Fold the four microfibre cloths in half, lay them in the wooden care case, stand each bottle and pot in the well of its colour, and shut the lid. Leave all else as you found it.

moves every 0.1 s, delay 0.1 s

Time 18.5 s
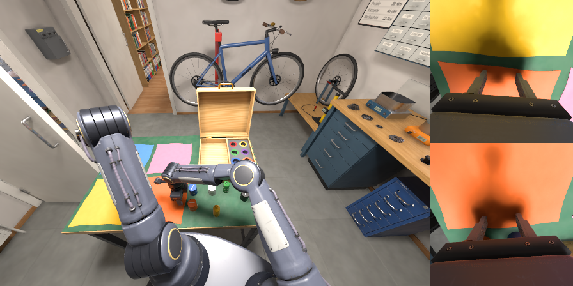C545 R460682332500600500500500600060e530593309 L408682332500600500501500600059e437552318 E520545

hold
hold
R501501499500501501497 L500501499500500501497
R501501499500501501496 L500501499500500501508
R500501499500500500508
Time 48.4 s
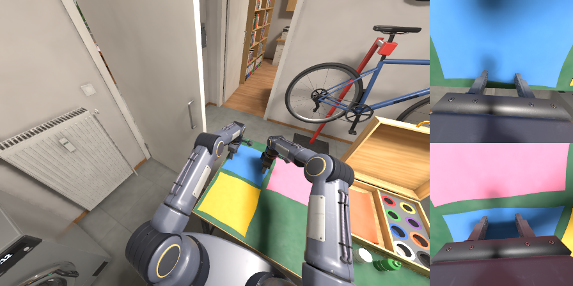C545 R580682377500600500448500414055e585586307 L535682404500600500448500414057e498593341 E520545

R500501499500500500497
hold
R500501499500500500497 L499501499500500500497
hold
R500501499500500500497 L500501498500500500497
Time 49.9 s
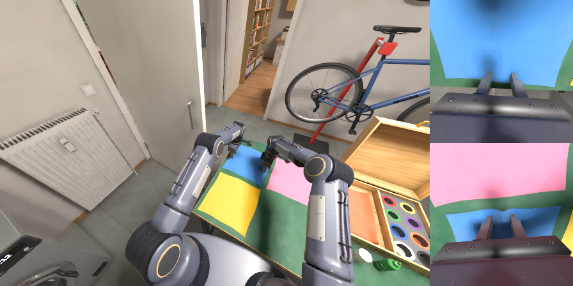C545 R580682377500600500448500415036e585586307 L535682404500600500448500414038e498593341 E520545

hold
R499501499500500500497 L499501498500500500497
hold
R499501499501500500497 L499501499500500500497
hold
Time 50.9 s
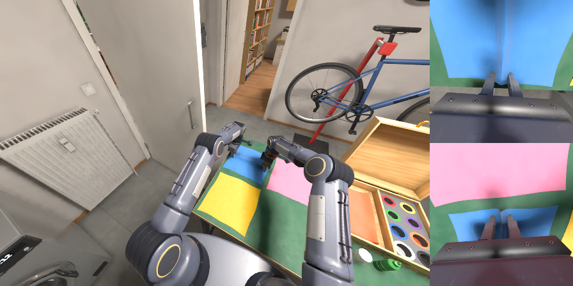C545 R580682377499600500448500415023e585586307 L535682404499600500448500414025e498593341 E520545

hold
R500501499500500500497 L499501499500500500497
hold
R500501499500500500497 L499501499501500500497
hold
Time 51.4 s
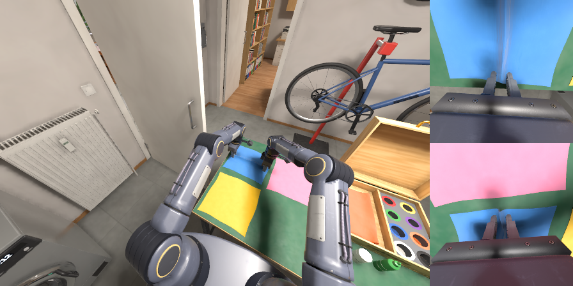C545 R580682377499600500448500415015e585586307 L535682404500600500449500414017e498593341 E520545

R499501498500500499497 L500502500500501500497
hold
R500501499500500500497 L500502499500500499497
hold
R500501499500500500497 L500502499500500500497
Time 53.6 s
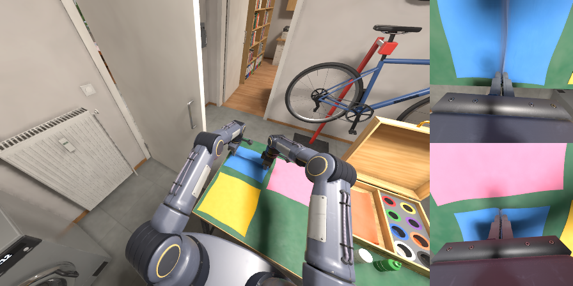C545 R580677376499600501448500415003e585582305 L535677404500600500448500414003e497589340 E520545

R500466498e500487495 L500466498
R500465499499499500500e499488494 L500465498
R499465499 L499465499
R499465499 L499466499
R499466498500500499500 L499466498
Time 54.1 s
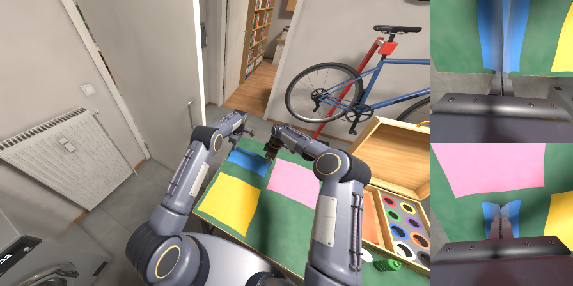C545 R580659376499600500449500414003e585573301 L535659404500600500448500414003e496581337 E520545

R499466498 L500466498
R499465499 L500465499
R499467499 L500466499
R500473499 L499472498
R500480499 L499480498
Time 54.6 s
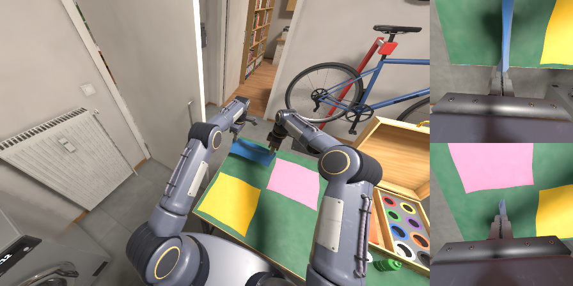C545 R579641376500600500448500414003e583567298 L535641404500600500448500414003e495576336 E520545

R500488499 L500489498
hold
hold
hold
hold
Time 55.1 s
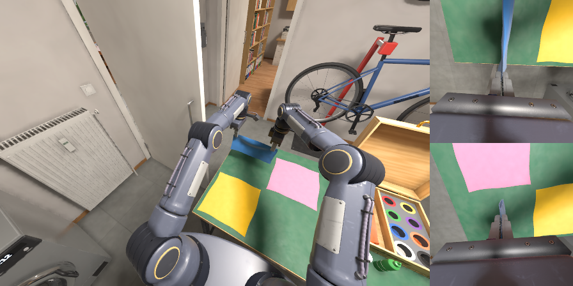C545 R580637376500600500448500414003e582567298 L535637404500600500448500414003e496576335 E520545

hold
L499499499
R499500499
hold
hold
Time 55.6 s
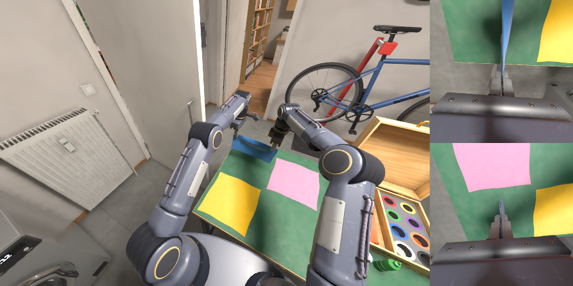C545 R579637376500600500448500414003e582567298 L535637404500600500448500415003e496576335 E520545

hold
hold
hold
hold
hold
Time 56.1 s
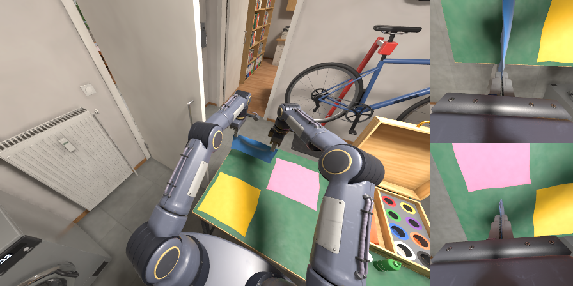C545 R579637376500600500448500414003e582567298 L535637404500600500448500415003e496576335 E520545

E498501
E483502
E454505
E422507
E401509
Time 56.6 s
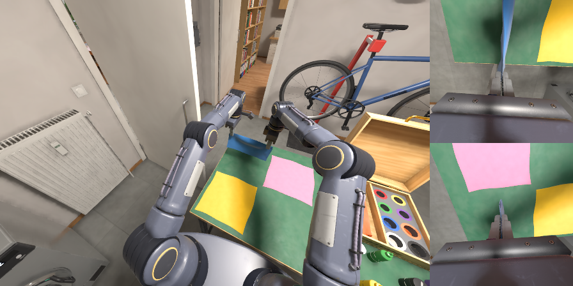C546 R563637384500600500458500409003e575566306 L516637406500600500457500410003e485576334 E514546

E398509
E416508
hold
hold
hold
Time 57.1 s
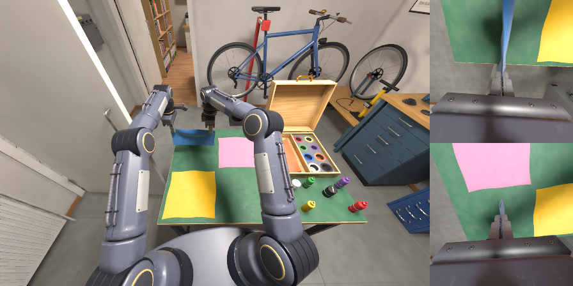C548 R492636395500600500500500400003e535566330 L440636396500600500500500400003e442575317 E489548

hold
hold
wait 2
B500499500
B499493500
B497482500
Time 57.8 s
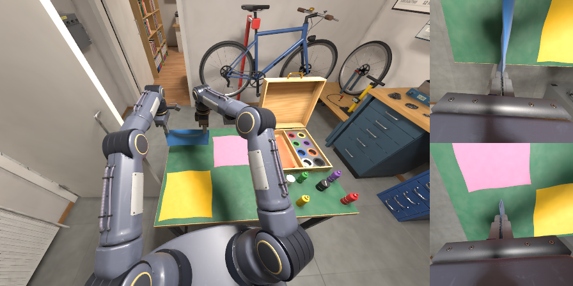C548 R490636395500600500502500400003e535566330 L438636395500600500501500400003e442575316 E488548

B496470500
B494460500
R504499499500500501500 L504499499500500501500 B493453500
B492445500
B492439500
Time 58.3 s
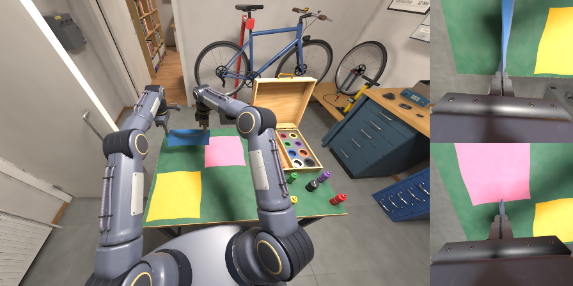C548 R490636395500600500502500400003e538565330 L438636395500600500501500400003e445575316 E488548

B491437499
B490434499
B490435499
B491437500
B492441500
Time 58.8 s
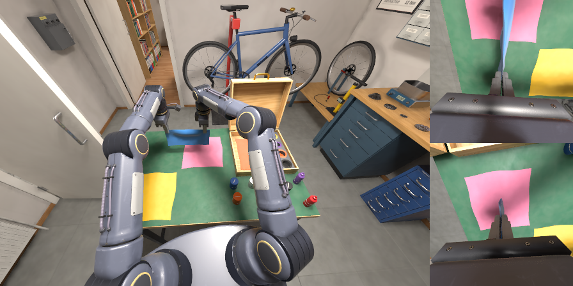C548 R490636395500600500502500400003e538565330 L438636395500600500501500400003e444575316 E488548

B493450500
B493458499
B495467499
B497477500
B498488500
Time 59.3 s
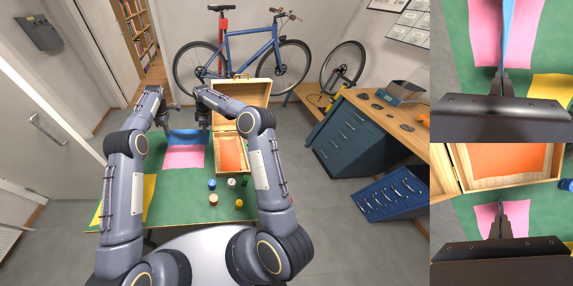C548 R489636395500600500502500400003e534565330 L437636395500600500501500400003e441575316 E488548

L498500498
hold
hold
hold
L501499498
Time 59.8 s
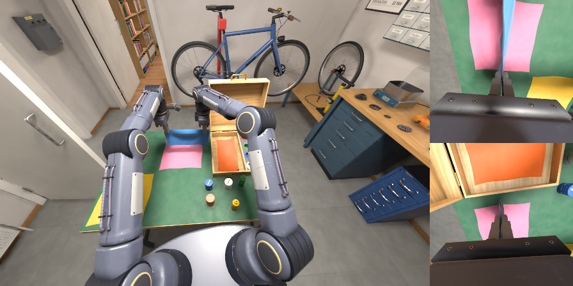C548 R490636395500600500502500400003e534565330 L438636395500600500501500400003e441575316 E488548

hold
hold
hold
hold
hold
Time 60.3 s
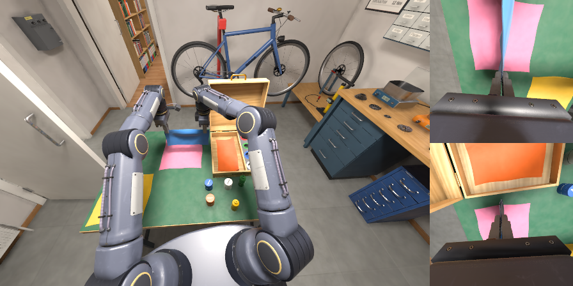C548 R490636395500600500502500400003e534565330 L437636395500600500501500400003e441575316 E488548

hold
R505499500500498500500 L506499495500498500500
R512498502500496500500 L513498492499496500500
R519497504500493500500 L520497488499492500500
R523497506500489500500 L524497485498489500500
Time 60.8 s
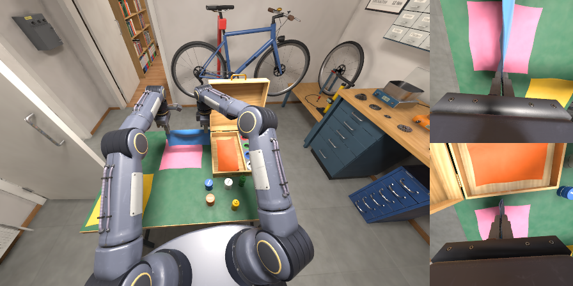C548 R493636396500600500506500400003e537565330 L441636393500600499506499400003e443571314 E488548

R525497508500487500500 L528496483497487499500
R526496509500486500500 L531497483497486499500
R525497508500485499500 L532497483497485499500
R524497508501485499500 L533497482497485499500
R523497508501485499500 L532497482496485499500
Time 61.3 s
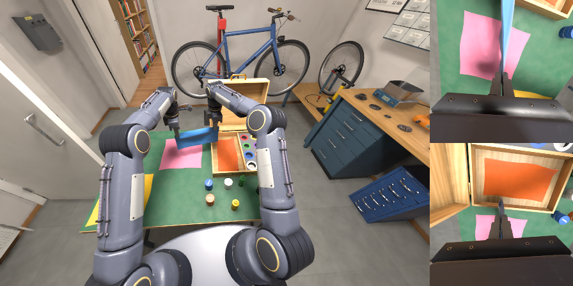C548 R506635401500600500531500405003e544565332 L457635384502600494531494405003e449563310 E488548

R522497508500485500500 L532497483496485498500
R520498508500485500500 L532498484497485498500
R519498508500485499500 L532498484497485498500
R517498507501486499500 L532498484496486497500
R516499507501485499500 L532499485496485497500
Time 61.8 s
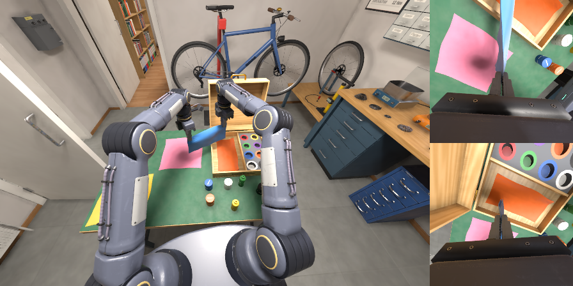C548 R517634406501600500556500417003e548568333 L474634376507599489556487418003e455560307 E488548

R514499507501485499500 L531499487497485497500
R512499507500485499500 L530499487497485497500
R510499506501485499500 L530499487497485496500
R510500505501485499500 L530499488497485496500
R509499504502486499500 L529499489497486495500
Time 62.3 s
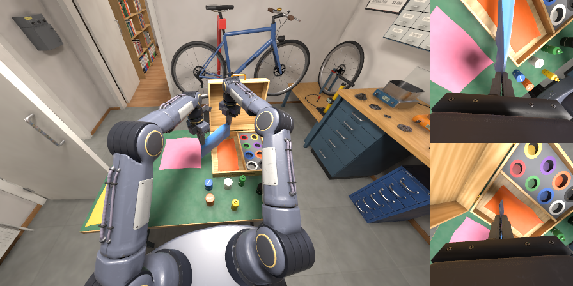C548 R524634410502600502577500437003e550570335 L491634370517598486575478438003e460557304 E488548

R508499504502486499500 L530500489497486495500
R506499504502485499500 L530500489497485495500
R506499503502485499500 L530499490498485495500
R506500503502485499500 L530499492498485494500
R505500502502485499500 L530500492498485494500e510498496
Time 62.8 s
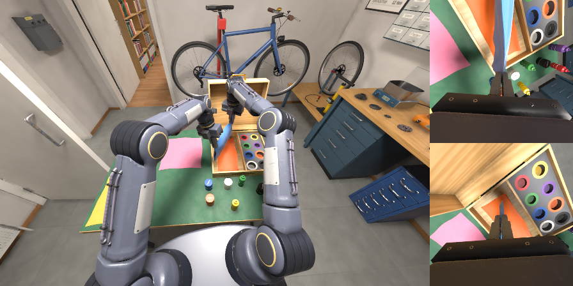C548 R529634413502600506592500460003e553571335 L508634365529595487587468462003e464555301 E488548

R505500502502485499500 L531501494498485494500
R506499502503485499500 L532500495499485493500
R506500501502486500500 L532500496499486493500
R506502501502486500500e510503501 L533502497499486493500
R507506501502487500500e511505502 L531507499500486493500
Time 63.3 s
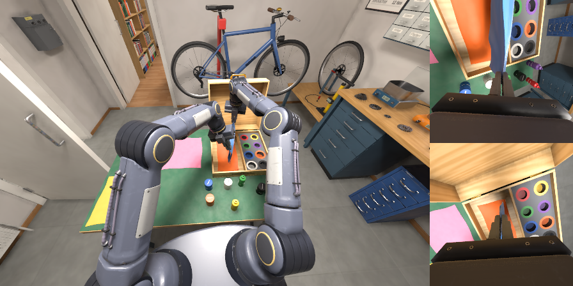C548 R532634415501599510599500487003e557570334 L526634363543590494590457488003e469554299 E488548

R507510500502488500500 L529510499500488494500
R505510500501490500500 L524509499500490495500
R504507499501493500500 L517507499500493496500
R501503499501496500500 L508504499501496497500
R500500499
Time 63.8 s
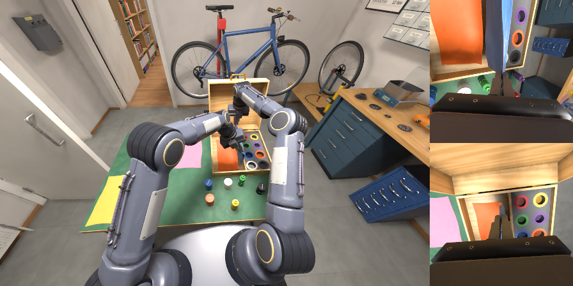C548 R535639415499599512600501505003e561571334 L538639363551586503586449505003e473556299 E488548

hold
hold
hold
hold
R499498498
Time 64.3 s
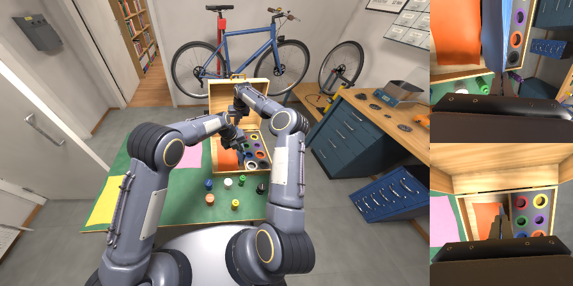C548 R535639416499599513600501506003e561571334 L539639363552586504585448505003e473555299 E488548

R498498498 L498499499
hold
hold
hold
hold
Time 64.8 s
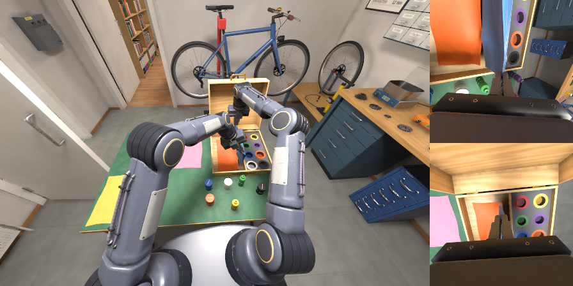C548 R535639415499599513600501506003e561571334 L538639363552586503585448505003e473555299 E488548

hold
hold
hold
hold
R497503499499499499500 L497503498
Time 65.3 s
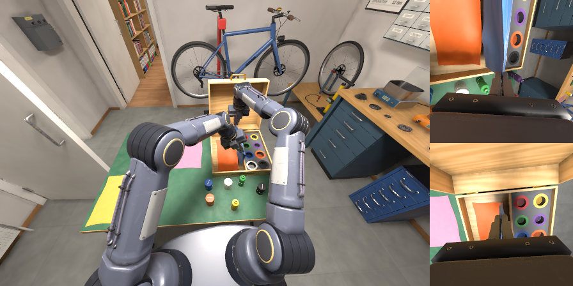C548 R535639415499599513600501506003e561571334 L538639363552586503585448505003e473555299 E488548

R495508498 L495508498
R492513498500500499500 L492513499499500500500
R491515498 L491515498
R491517498500500498500 L490517498500500501500
R491517498500500497500 L490517498500500502500
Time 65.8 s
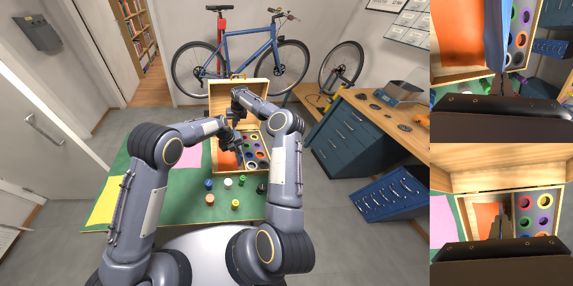C548 R532646415500599512600499506003e558574336 L535645363551586503586449506003e471557301 E488548

R489516498501500496500 L489516498
R488515498501500496500 L488516498
R486514498501500495500 L487515498
R485514498500500495500 L486513497
R485514498500500495500 L484513498
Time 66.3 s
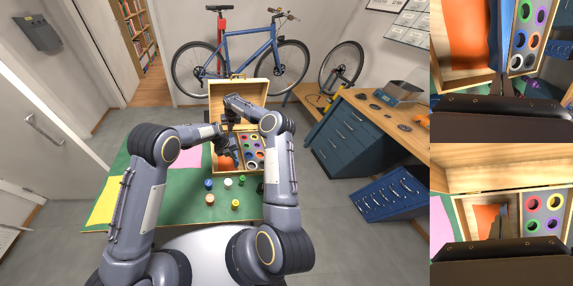C548 R526655415508599512599491506003e551577338 L529655363550587503587450506003e468559304 E488548

R485514497501500495500 L485513498
R485513497501500495500 L485514498
R486513498500500495500 L486514497
R486513498500500495500 L486514498
R486514498501499495500 L486514498
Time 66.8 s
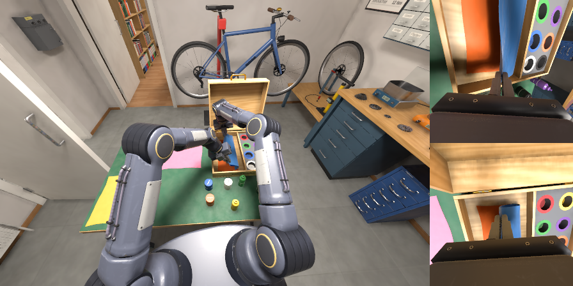C548 R518663414517598512598482506003e542583340 L521663362550587503586450506003e463562307 E488548

R486513498501499496500 L485514498
R486514497501500496500 L486513498e494506506
R489511498500500496500 L488511498e496505505
R491508498500500497500 L491508498
R495504498 L495504499
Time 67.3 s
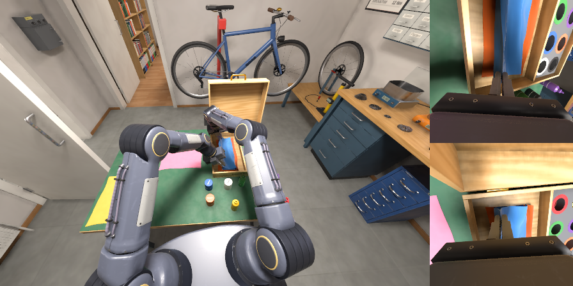C548 R512670414525596513596474507003e534589341 L515670361550587503586450506003e460564309 E488548

hold
L500499499
hold
R500498499 L499499499
R497495499 L497496499501500500500
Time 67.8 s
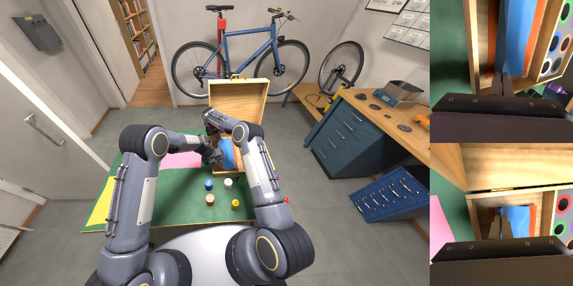C548 R511671414525596513596474507003e533589341 L514671362550587503587450506003e460564310 E488548

R495492499 L495493499
R493491499 L494491499
R493491499 L493492498
R492493498 L492493498
R492493498501501500500 L492494499
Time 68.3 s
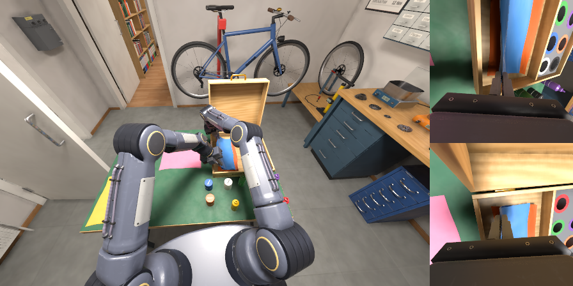C548 R508667414525596513596474507003e531588340 L511667361550587503587450505003e457561308 E488548

R492494498 L492494499
R492495498 L492495498
R494497498 L494497498
hold
hold
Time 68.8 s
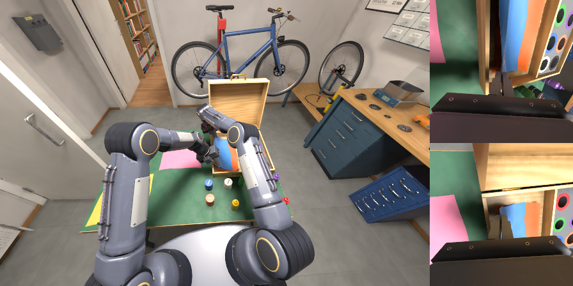C548 R504665414525596514596474506003e529589340 L507665361550587503587450505003e455560307 E488548

hold
hold
hold
R501499499 L501499499
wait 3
R503503498 L502504499
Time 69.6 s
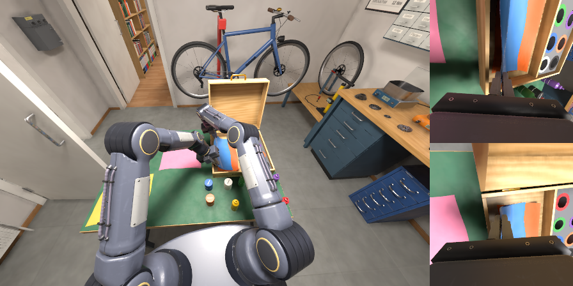C548 R505665414525596514596474506003e529589340 L508665361550587503587450505003e455560307 E488548

R505508498500499500500 L505508499
R506510499 L507510500
R505508499 L506509500
R504505499
L500501499
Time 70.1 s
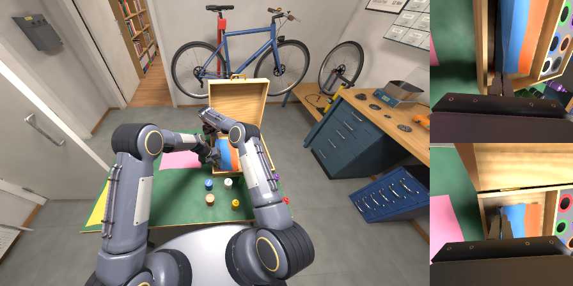C548 R507669414525596514596474506003e531589341 L510670361550587503587450505003e457563309 E488548

R500499498
hold
L500499499
R500499499500500500514 L500499499500501500514
hold
hold
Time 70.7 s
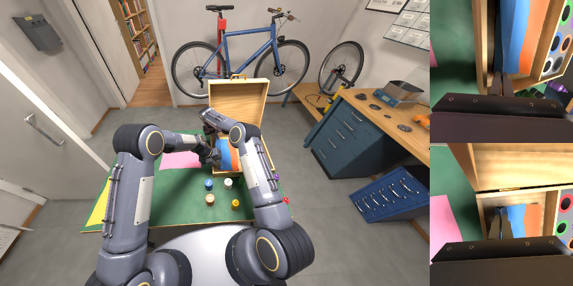C548 R507670414525596514596474506007e531589341 L510670361550587503587450505008e457563309 E488548

hold
hold
hold
hold
R496487498 L495487499500499499500
R491476498500501500500 L491476498
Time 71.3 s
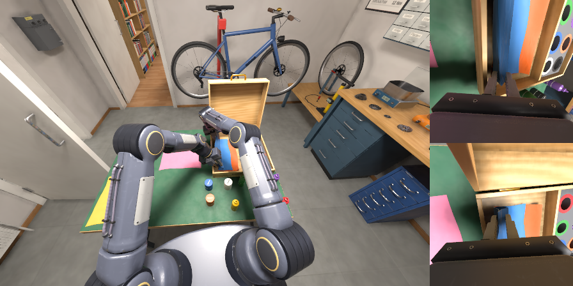C548 R507668413525596514596474506017e530589340 L510668361550586503586450505017e456562308 E488548

R489470497500501501500 L489470497501500500500
R491471497500501502500 L489471497500501501500
R494470497500502503500 L489471497500502503500
R495470496499503505500e504493499 L490470497500503504500
R496469495499504507500e509492499 L490470495500504505500
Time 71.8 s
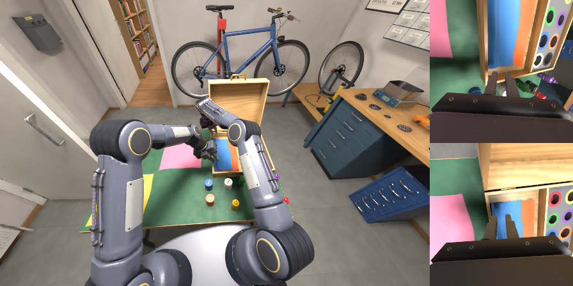C548 R502652413521597512598479503017e530583338 L504652360548588502588452503017e454553301 E488548

R499472495499505508500 L490472495500504506500
R499483496499503505500 L494482496500503504500
R500494498 L498494498
hold
hold
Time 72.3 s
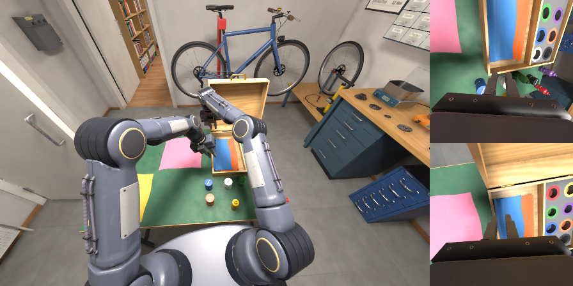C548 R502644412514598510599486499017e533580338 L501644359543590500590457499017e454549296 E488548

R498499497500503500540 L493499500500503501540
R495499495500506501540 L485499502501506502540
R491500494500508502540 L478500504501508503540
R490500493500511502539 L473501504501510504540
R488501492500514502500 L467501506502513505540
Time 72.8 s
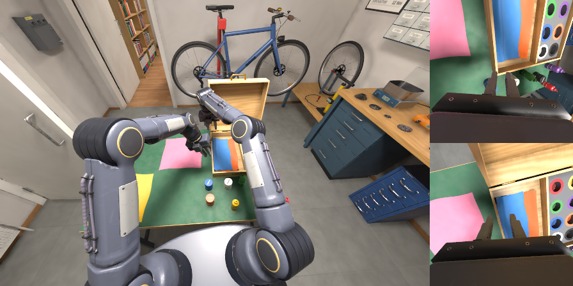C548 R498645410513599508598488487049e531580337 L492645361539592496591461488031e451550298 E488548

R487502491500515502500 L463501507502515506529
R486502491499516502500 L461502508502516506500
R487503491499516502500 L462502508502516506500e494509509
R487504491500516502500 L464503509502516506500
R488504491500516503500 L466503509502516506500
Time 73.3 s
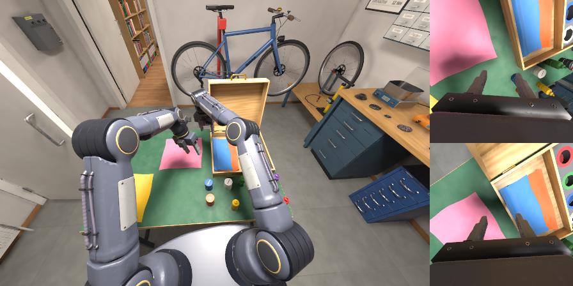C548 R491647406511599504591491459060e527582337 L472646366527596490587472460060e447554302 E488548

R490504492500516503500 L467503509502516506500
R490505492499516503500 L468503510502516506500
R490505492499516502500 L469503511502516506500
R491506492500516502500 L472504511503516505500
R492507492501516502500 L474506511503516503500
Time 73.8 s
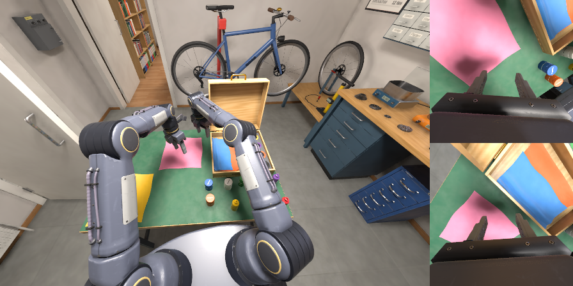C548 R486650402507600500574495433060e525583337 L455648372514598488573482434060e443560306 E488548

R493508493501516502500 L474508512503516502500
R493511493500516502500 L475511512504516502500
R493514493500516502500 L475513513504516502500
R493515494501516501500 L476516513504516502500
R494516494501516501500 L477517513504516502500
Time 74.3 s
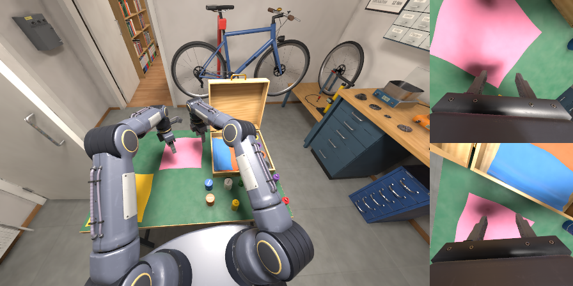C548 R482656399505600500551497414060e524583337 L442655379507599491550489414060e438567311 E488548

R494519493500517502500 L477520514504516502500
R495520494500516502500 L479521514503516502500
R495521495501516502500 L480523514503516502500
R496521494501516502500 L482524514504516502500
R497520495501514501500 L484522513504514501500
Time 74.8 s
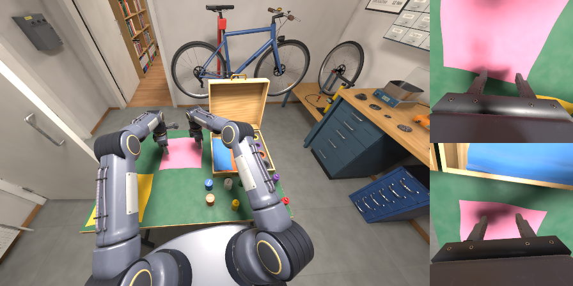C548 R479668397501600500522499402060e524585337 L430667387502600496522496403060e434579316 E488548

R498518496500512501500 L487519511503512501500
R498514496500510501500 L490515509502509501500
R500510497500507501500 L494512506502507501500
R500505498500504501500e502507503 L497506503
hold
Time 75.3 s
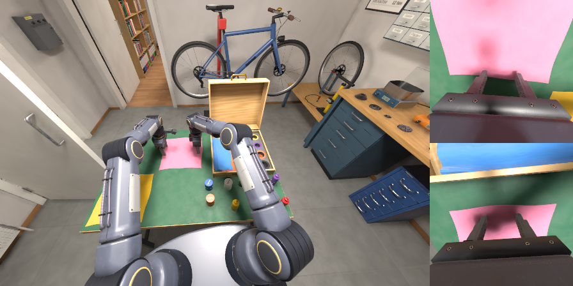C548 R478675395500600499506499400060e523588338 L425675392500600500507499400060e432588319 E488548

hold
hold
hold
L501498499500501500500
hold
hold
